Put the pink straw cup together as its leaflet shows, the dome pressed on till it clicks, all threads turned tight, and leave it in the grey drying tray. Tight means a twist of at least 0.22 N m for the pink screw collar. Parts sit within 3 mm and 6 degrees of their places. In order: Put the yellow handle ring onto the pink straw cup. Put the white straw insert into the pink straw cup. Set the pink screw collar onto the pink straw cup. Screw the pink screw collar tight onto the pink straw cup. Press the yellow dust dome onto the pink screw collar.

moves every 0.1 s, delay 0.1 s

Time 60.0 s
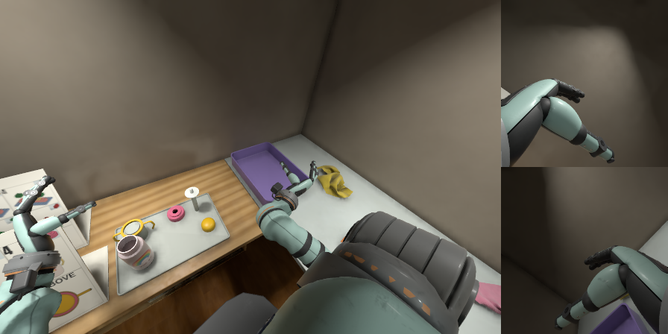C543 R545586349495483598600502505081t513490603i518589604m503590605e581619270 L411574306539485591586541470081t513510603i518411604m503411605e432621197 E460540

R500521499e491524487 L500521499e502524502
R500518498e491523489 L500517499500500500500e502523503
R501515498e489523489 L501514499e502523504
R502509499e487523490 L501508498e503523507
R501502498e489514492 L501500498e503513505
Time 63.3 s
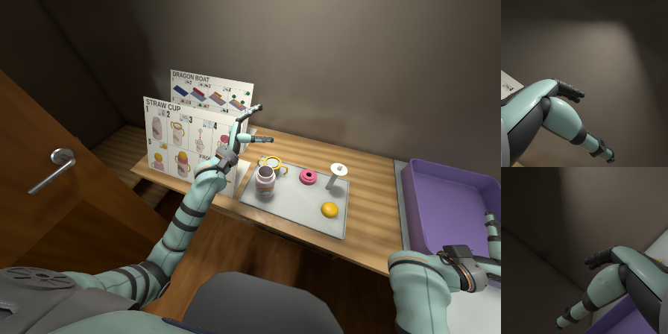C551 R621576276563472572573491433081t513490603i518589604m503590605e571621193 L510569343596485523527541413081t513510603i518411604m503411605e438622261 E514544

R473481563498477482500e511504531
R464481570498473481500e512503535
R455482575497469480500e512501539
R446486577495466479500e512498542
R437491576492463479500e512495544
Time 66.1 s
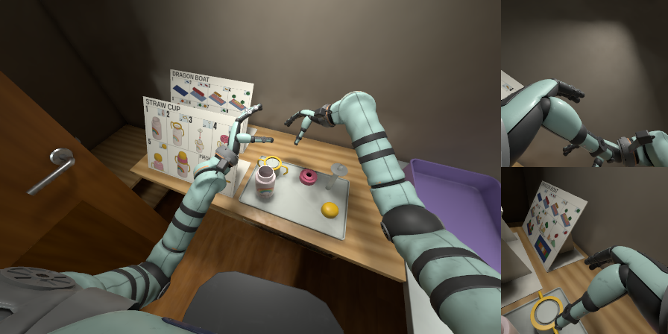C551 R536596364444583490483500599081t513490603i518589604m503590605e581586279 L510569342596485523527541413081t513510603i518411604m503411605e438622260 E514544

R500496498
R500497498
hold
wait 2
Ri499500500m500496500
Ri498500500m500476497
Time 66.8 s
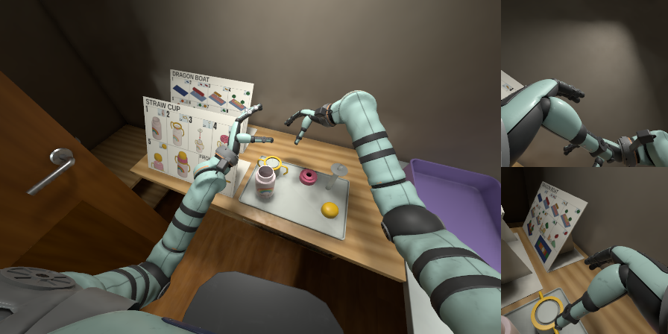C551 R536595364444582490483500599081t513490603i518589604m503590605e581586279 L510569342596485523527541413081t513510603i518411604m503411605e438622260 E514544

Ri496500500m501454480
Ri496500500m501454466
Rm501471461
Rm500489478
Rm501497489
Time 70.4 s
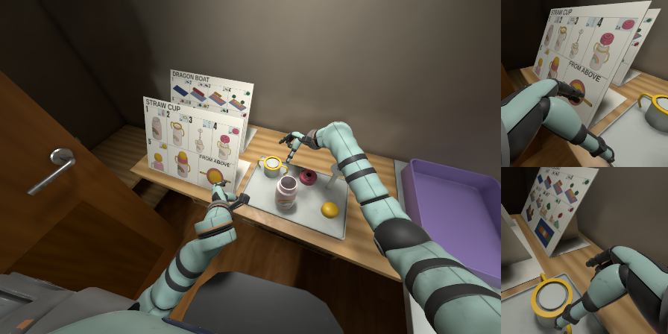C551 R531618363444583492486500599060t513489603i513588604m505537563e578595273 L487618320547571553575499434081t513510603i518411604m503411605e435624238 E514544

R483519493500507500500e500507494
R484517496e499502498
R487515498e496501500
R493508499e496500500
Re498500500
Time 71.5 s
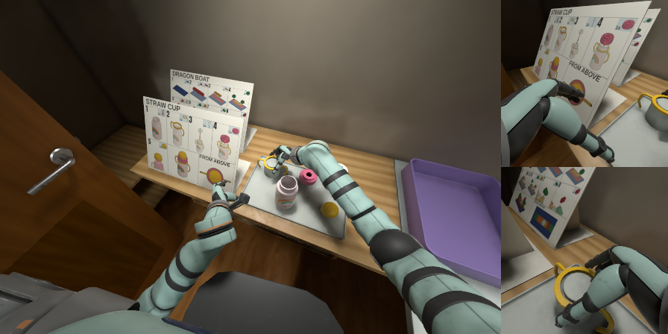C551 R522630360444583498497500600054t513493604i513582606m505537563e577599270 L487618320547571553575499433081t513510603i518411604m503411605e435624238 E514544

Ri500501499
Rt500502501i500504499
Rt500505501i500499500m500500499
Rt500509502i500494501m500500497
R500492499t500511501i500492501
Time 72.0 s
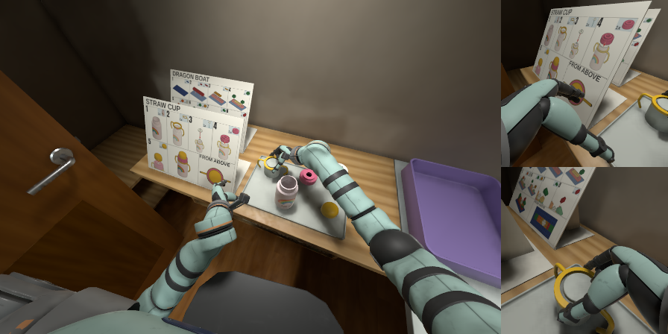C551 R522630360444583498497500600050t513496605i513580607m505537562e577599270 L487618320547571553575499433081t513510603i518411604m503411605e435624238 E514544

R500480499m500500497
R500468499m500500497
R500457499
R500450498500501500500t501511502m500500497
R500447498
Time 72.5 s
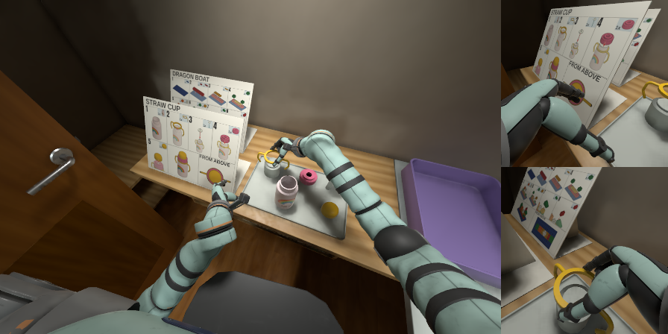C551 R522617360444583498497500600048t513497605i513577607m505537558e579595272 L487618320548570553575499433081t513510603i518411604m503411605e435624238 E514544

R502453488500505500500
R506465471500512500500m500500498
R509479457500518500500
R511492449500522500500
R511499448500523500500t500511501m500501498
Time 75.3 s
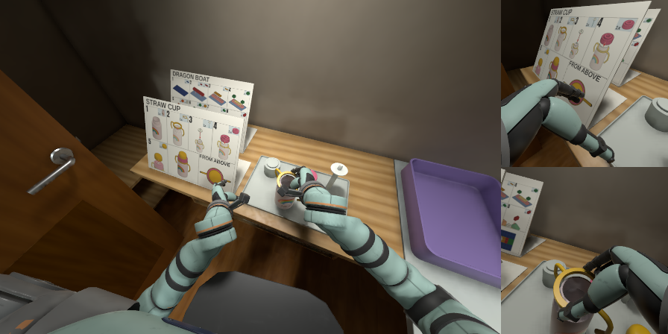C551 R530611326459582540551484585048t513497605i513577607m505538553e590611247 L487618320547571553575499433081t513510603i518411604m503411605e435624238 E514544

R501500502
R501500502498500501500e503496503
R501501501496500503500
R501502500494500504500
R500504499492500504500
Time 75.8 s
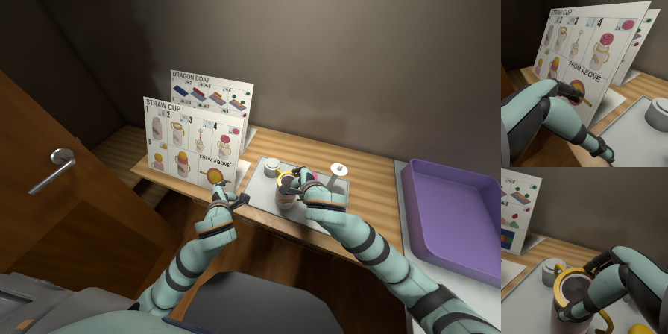C551 R531612327457582538551488585048t513497605i513577607m505538553e591610248 L487618321548570553575499433081t513510603i518411604m503411605e435624238 E514544

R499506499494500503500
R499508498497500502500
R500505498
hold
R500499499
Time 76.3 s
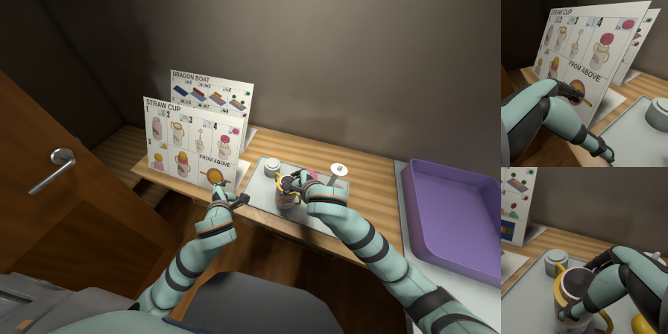C551 R531616326453583530552498586048t513497605i513578607m505538553e591611247 L487618320547571553575499433081t513510603i518411604m503411605e435624238 E514544

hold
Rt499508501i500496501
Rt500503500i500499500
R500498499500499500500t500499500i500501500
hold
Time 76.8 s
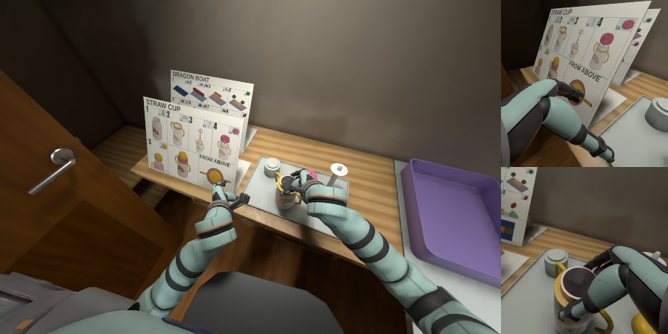C551 R531616326453583530551498586048t513498605i513579607m505538553e591611247 L487618321547571553575499433081t513510603i518411604m503411605e435624238 E514544

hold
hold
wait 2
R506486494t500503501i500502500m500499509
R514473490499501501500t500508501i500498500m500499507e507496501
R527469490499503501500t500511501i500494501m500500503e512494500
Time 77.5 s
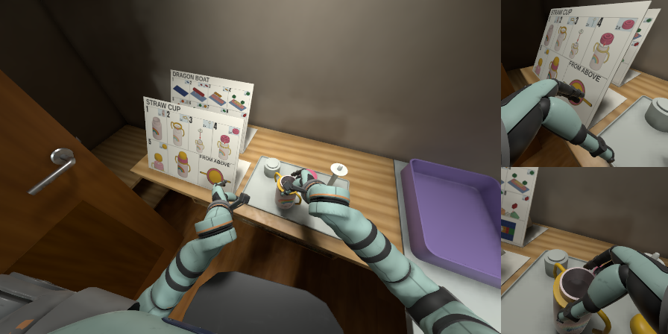C551 R532614325453583530551498586050t513496605i513579607m505537554e591610247 L487618320547571553575499433081t513510603i518411604m503411605e435624238 E514544

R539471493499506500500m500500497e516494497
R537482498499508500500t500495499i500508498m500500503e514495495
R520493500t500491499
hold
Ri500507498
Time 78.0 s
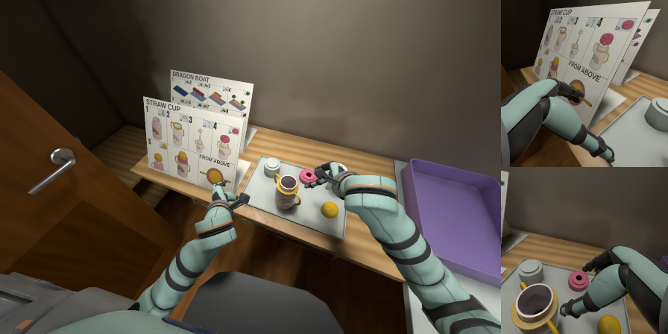C551 R547603323454583533558500581046t513499605i513578607m505536561e598608245 L487618321547571553575499433081t513510603i518411604m503411605e435624238 E514544

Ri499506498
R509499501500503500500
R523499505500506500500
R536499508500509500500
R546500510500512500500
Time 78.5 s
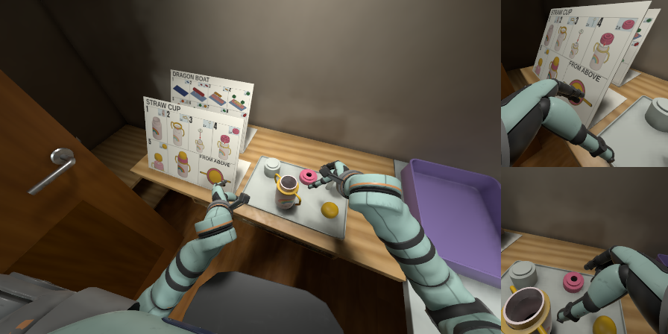C551 R552603324456583534562500579051t513496605i513581606m505537562e600607244 L487618320548571553575499433081t513510603i518411604m503411605e435624238 E514544

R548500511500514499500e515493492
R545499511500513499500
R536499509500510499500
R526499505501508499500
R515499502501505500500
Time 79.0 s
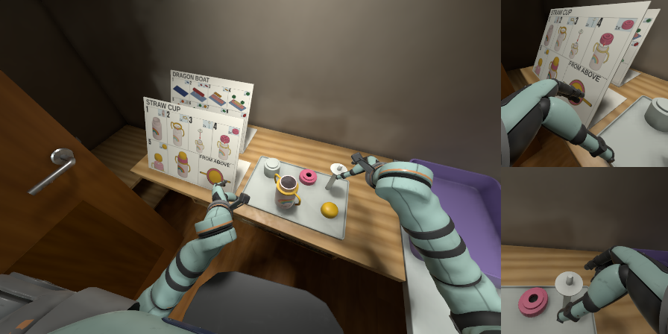C551 R576604331465583543577500563051t513496605i512581606m505537562e606604241 L487618321547571553575499433081t513510603i518411604m503411605e435624238 E514544

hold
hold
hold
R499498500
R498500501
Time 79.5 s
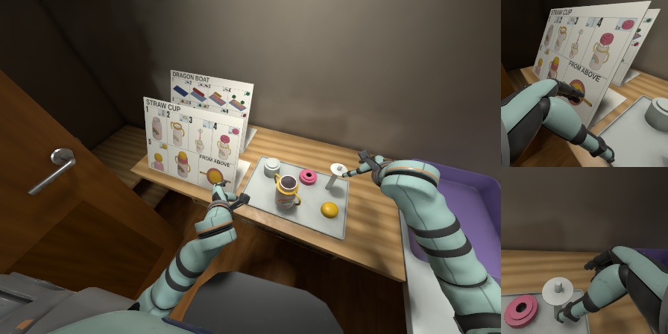C551 R580604332466583545580500560051t513496605i512581606m505537562e607604240 L487618321547571553575499433081t513510603i518411604m503411605e435624238 E514544

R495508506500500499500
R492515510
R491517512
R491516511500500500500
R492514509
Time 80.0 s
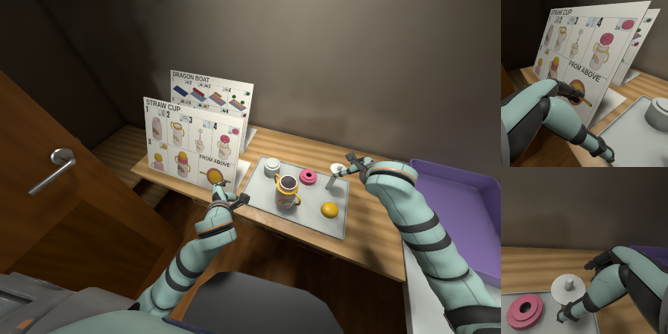C551 R577611337467583544580500560051t513496605i512581606m505537562e604605242 L487618321547571553575499434081t513510603i518411604m503411605e435624238 E514544

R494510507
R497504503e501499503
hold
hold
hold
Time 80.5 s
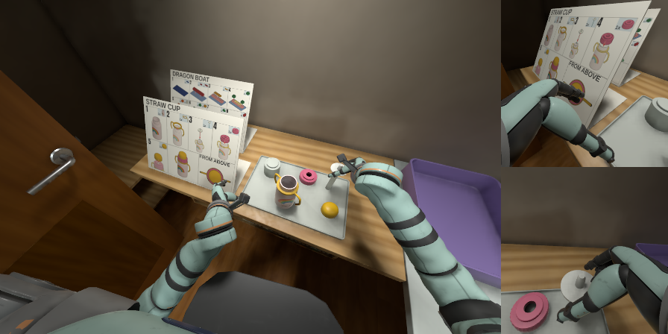C551 R575615339467583544580500560051t513496605i512581606m505537562e603605243 L487618320547571553575499433081t513510603i518411604m503411605e435624238 E514544

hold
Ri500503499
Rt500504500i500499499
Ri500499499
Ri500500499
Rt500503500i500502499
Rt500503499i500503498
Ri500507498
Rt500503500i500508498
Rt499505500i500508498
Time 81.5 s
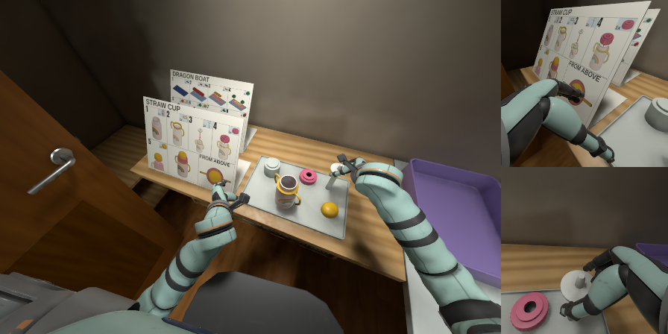C551 R575615339467583544580500560042t513503604i513578607m505537562e603605243 L487618320547571553575499433081t513510603i518411604m503411605e435624238 E514544

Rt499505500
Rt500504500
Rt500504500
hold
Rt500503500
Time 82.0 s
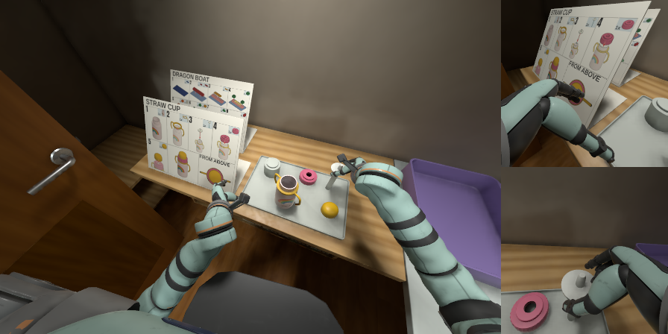C551 R575615339467583544580500560040t513508604i513584606m505537562e603605243 L487618320547571553575499433081t513510603i518411604m503411605e435624238 E514544

Rt500502500i500498500
Rt500503500i500496501m500500497
Ri500496501
Rt500503500
Rt500503500m500500497
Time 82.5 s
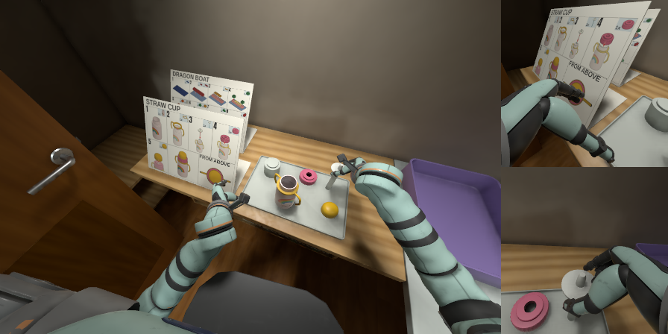C551 R575615339467583544580500560036t513509604i513578607m505537559e603605243 L487618320547571553575499433081t513510603i518411604m503411605e435624238 E514544

hold
Rt500503500m500500497
Rt500504500
Ri500499500
Ri500499500
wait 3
R500489499i500503499
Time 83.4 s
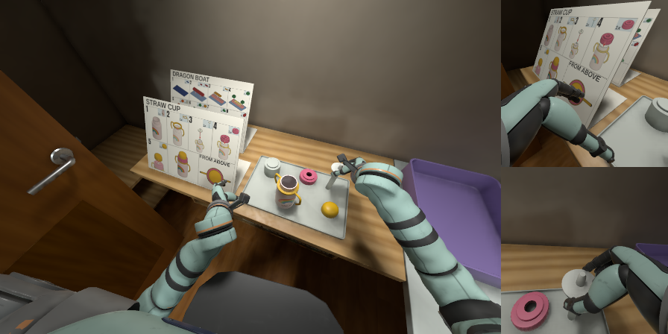C551 R575615339467583544580500560034t513510605i513575607m505537556e603605243 L487618320547571553575499433081t513510603i518411604m503411605e435624238 E514544

R500476499
R499466500
R499461500i500502500
R499458499e499488520
R499458499
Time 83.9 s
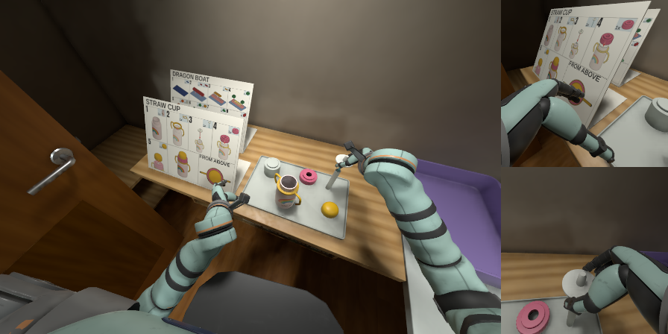C551 R575602339467583545580500560033t513511605i513576607m505537556e602603249 L487618320547571553575499433081t513510603i518411604m503411605e435624238 E514544

R499459499t500503500
R499459499i500499500
R493459498500497500500
R483460496500493500500i500498500e494483524
R469474491500486500500e493489516
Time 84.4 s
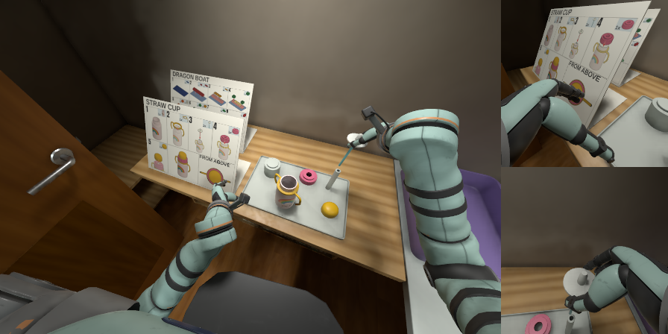C551 R574580339466583544579500561032t513513605i513578607m505537556e599596261 L487618320547571553575499434081t513510603i518411604m503411605e435624238 E514544

R455494487500479500500i500498500e491501506
R448505485500475500500t500502500e489507501
R446508484500474500500i500498500e486509501
R447507485500475500500t500503500e485508502
R450507486499477501500e484507503
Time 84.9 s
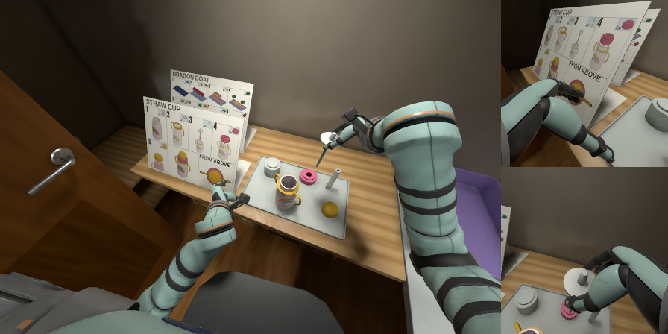C551 R550576332453583528551499586032t513513605i513577607m505537556e594596265 L487618320547571553575499434081t513510603i518411604m503411605e435624238 E514544

R459505488499481501500i500497500
R470503491500485501500t500503499
R483502495500491501500
R493500497
hold
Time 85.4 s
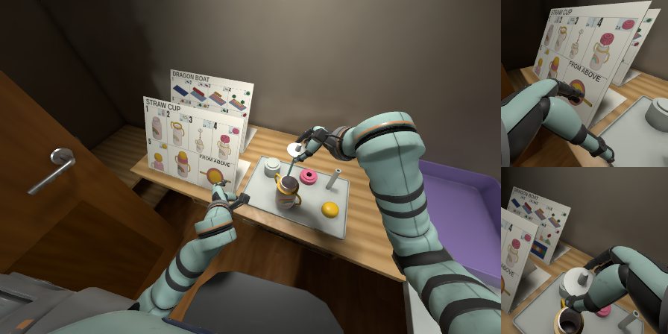C551 R531579326446583512521500598031t513514604i513577606m505537556e588598267 L487618320547571553575499433081t513510603i518411604m503411605e435624238 E514544

Ri500497500
R500499499
R500508499500500498500
R500521497500500496500
R500532496500500496500t500504500i500497500
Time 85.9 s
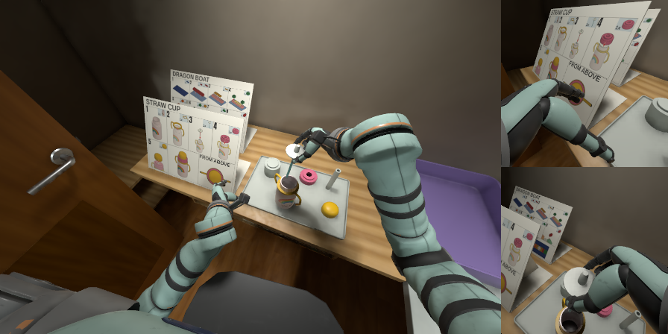C551 R530581326447584511521500598031t513514604i513577606m505537556e587599266 L487618320547571553575499433081t513510603i518411604m503411605e435624238 E514544

R499538496500500497500
R500540497500500498500
R500539499
R500532499t500505499i500495500
R500525499
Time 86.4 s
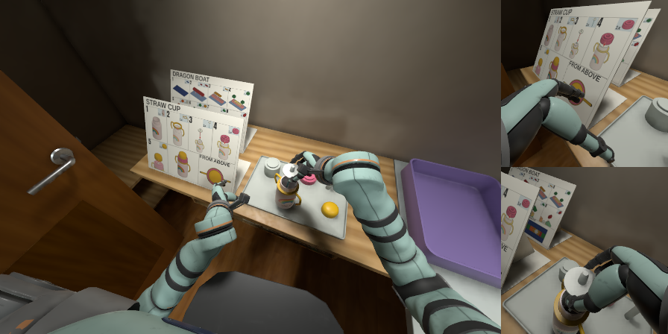C551 R530601325451586511521499598031t513514604i513577606m505537556e587609253 L487618320547571553575499433081t513510603i518411604m503411605e435624238 E514544

R500519499
R500516499
R500510499
hold
hold
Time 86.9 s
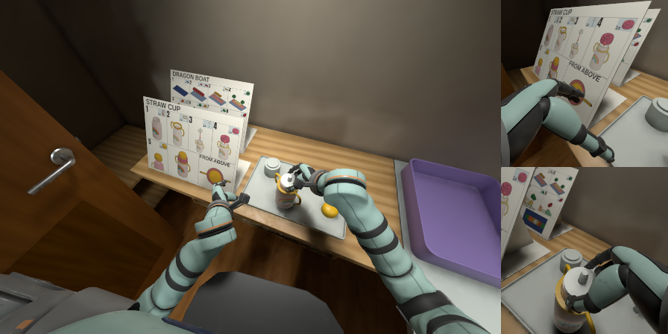C551 R531612325451586511521499598030t513514604i513576605m505537556e588612247 L487618320547570553575499433081t513510603i518411604m503411605e435624238 E514544

hold
Rt500502500i500498500
R499499499500499500500t500499500i500501500
hold
Rt500498500i500502500
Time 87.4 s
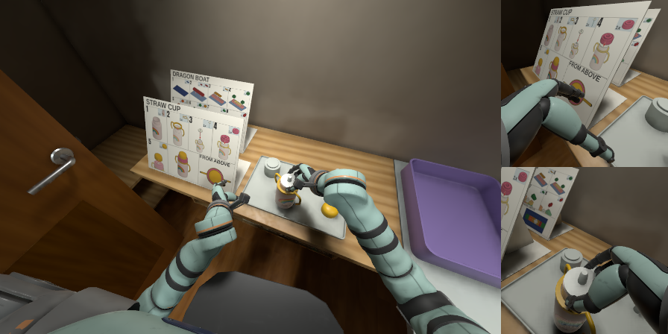C551 R530612325451586511521499598031t513513604i513577605m505537556e588612247 L487618321547571553575499433081t513510603i518411604m503411605e435624239 E514544

Rt500498500i500502500
R500498499t500496500i500504500
Rt500488500i500505500m500500503
Ri500503500m500500504
Rt500491500i500499500m500500505
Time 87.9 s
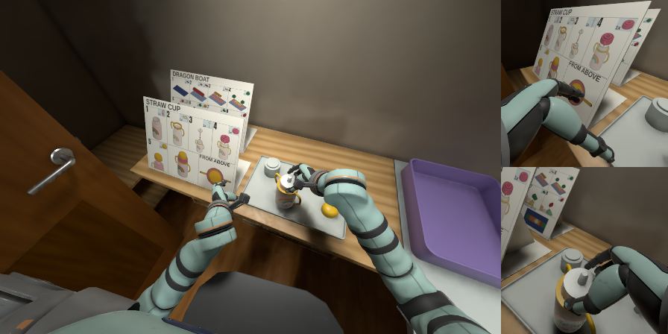C551 R530612325451586511520499598038t513509604i512582605m505537557e588612247 L487618320547571553575499433081t513510603i518411604m503411605e435624238 E514544

R502497500t500495500 L501499499
R511487501500500501500t500492500i500504499m500500502 L508499497502504497500
R522481505501498501500t500490499i500508498 L516499494504509495500
R530493518501491493500m500500501 L523500492506513493500
R534510530500485483500t500495499 L529503491507516491500e472494513
